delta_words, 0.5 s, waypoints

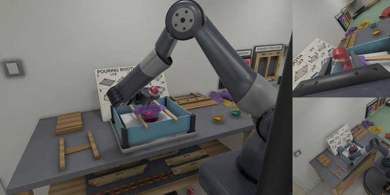R 19 258 783, 58 22 79, 70 36 -61, 57. Base. Camera 443, -1 34 94, 100 4 0

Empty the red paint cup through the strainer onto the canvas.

R right 12 down 6 away 9 tipnear 8 tipleft 11 close 3 B500500500
